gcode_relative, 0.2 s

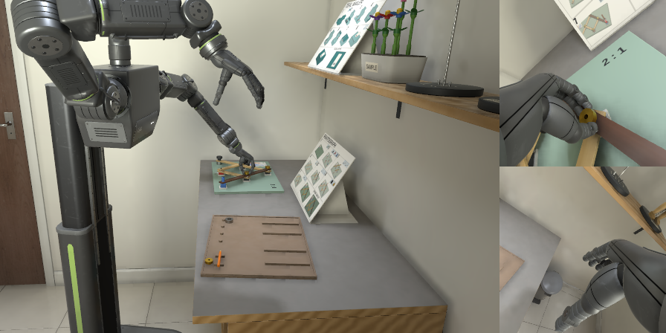R 454 -305 526, 0 0 -100, 100 0 0, 81, tips 13 -10 103, 18 89 104, 3 90 105, -11 90 102, -24 88 86. L 391 595 61, 0 0 -100, -93 -36 0, 17, tips 14 -24 104, 20 -53 105, 5 -54 105, -8 -34 48, -18 -35 43. Base. Camera 565 -1196 657, -8 95 -30, 99 10 3

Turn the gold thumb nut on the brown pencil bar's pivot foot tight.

T2 G91 G1 X0.0 Y0.0 Z0.0 A0.0 B0.0 C0.0 S2.0
T2 M100 (thumb) -0.4 3.7 1.6
T2 M100 (index) 0.3 -2.2 0.0
T2 M100 (middle) 0.1 -2.3 0.8
T2 M100 (ring) -1.0 -0.9 -0.8
